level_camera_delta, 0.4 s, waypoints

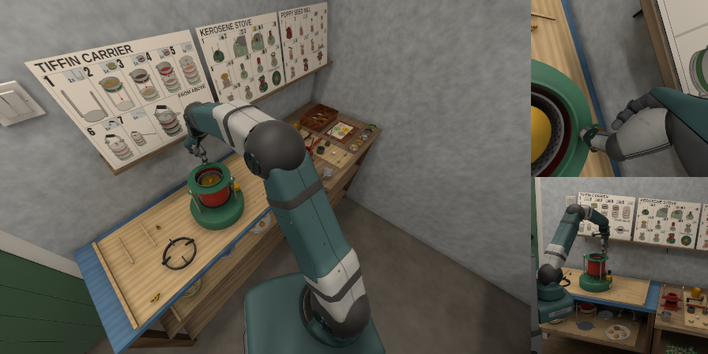R -247 521 579, 29 93 22, -91 20 36, 15, tips 54 27 118, 22 70 124, 7 44 75. Base. Camera 773, 0 75 66, 100 0 0

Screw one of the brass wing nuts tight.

R501501498500500500509t492490505i500499500m500500500
